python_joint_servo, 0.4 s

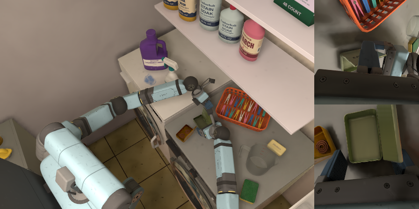R joints 53 16 -59 75 -105 59 -36, 695 12 26, 15 68 -72, 97 -22 0, 82. L joints 59 16 -49 66 -106 71 21, 771 64 95, 19 -61 -77, -28 -78 56, 0. Torso joints 289. Camera 172 -400 1275, 29 47 -83, 75 -65 -11
right.servo_j([0.929, 0.280, -1.029, 1.307, -1.826, 1.028, -0.628])
right.gripper.move(0.082)
left.servo_j([1.029, 0.273, -0.861, 1.155, -1.848, 1.235, 0.359])
left.gripper.move(0.000)
torso.move(0.289)

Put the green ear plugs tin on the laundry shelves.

right.servo_j([0.929, 0.279, -1.029, 1.305, -1.825, 1.028, -0.629])
right.gripper.move(0.057)
left.servo_j([0.964, 0.347, -0.868, 1.321, -1.864, 1.231, 0.438])
